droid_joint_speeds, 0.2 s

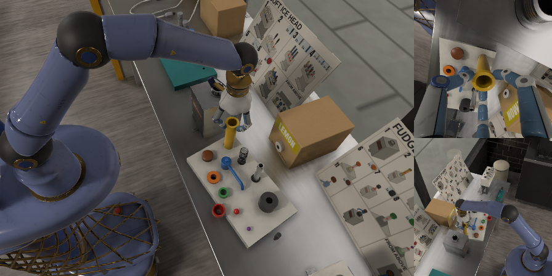R joints 2 36 -1 81 1 63 -1, 594 -30 161, 1 0 -100, 100 -4 1, 37, tips 0 -26 146, 25 14 146, -22 12 146. Torso joints 585. Camera 343 -461 847, 19 50 -84, 94 -34 1

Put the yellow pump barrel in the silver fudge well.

[0.00, -0.01, 0.00, 0.01, 0.00, 0.00, 0.00, 0.84, 0.000, 0.008, -0.003, -0.007, -0.005, -0.004, 0.007, -0.004, -0.003, 0.000]
